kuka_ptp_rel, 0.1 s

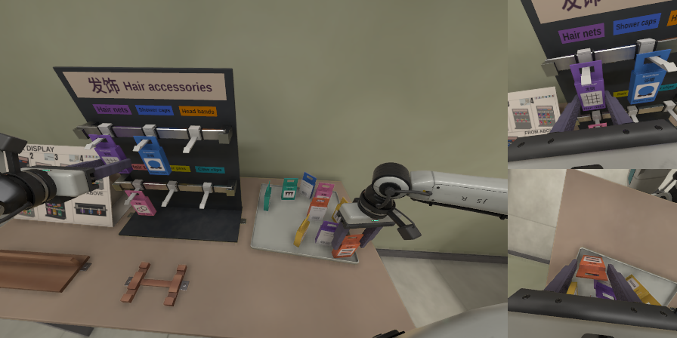R joints 87 88 -105 126 -100 76 53, 317 -385 79, 0 0 -100, 24 97 0, 73. L joints 61 63 -60 111 -137 37 38, 642 228 296, 86 -34 -37, -37 -93 -1, 57. Torso joints 356. Base. Head -18 38. Camera 152 -27 578, 75 -24 -62, -31 -95 0

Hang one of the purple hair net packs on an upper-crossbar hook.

R: GRIP(52.8)
L: GRIP(73.7)
